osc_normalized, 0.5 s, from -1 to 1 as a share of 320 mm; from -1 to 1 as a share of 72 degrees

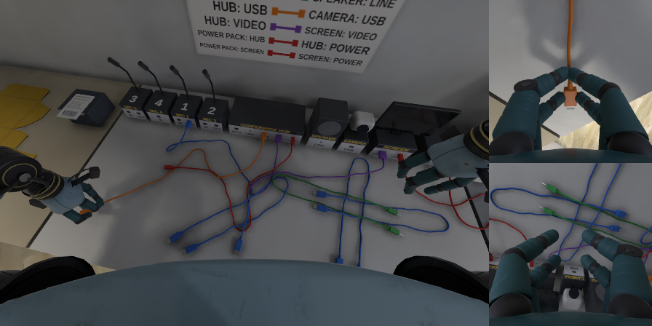R 289 -370 190, 0 0 -100, 0 100 0, 27, tips 19 -21 131, 19 21 131, -19 21 131, -19 -21 131. L 279 417 50, 1 0 -100, -80 -60 -1, 0, tips 18 2 130, 19 -7 131, -19 -13 131, -19 13 131. Base. Head 0 60. Camera 117 0 570, 50 0 -87, 0 -100 0

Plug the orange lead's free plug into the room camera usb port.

[0.000, 0.000, 0.000, 0.000, 0.000, 0.000, 0.52, 0.000, 0.000, 0.000, 0.000, 0.000, 0.000, 0.000, 0.000, 0.000, 0.000, 0.000, 0.000, 0.001, 0.000, 0.011, 0.000, 0.000, 0.000, 1.00, 0.000, 0.000, 0.000, 0.000, 0.000, 0.000, 0.000, 0.000, 0.000, 0.000, 0.000, 0.000, 0.000, 0.000, 0.000, 0.000, 0.000]
